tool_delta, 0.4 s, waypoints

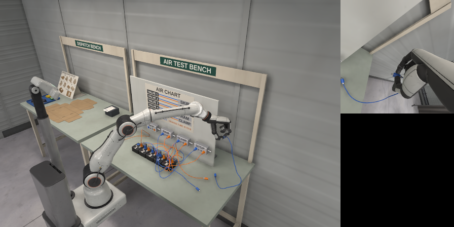R 325 839 1245, 31 91 -27, 87 -17 46, 0, tips 22 52 154, 27 80 156, 9 64 89, -15 60 80, -31 59 72. Base. Camera 2063, -1 46 89, 100 2 0

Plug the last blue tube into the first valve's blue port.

R458507410495474486500t505520490i503481488m500500500r500500500l501500500 B500500500
